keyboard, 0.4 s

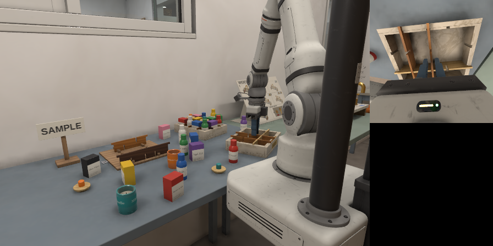R 294 305 971, 0 100 0, 56 0 83, 17. Base. Camera 368, -1 25 97, 100 3 0

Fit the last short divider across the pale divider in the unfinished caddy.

> a67 r49 e13
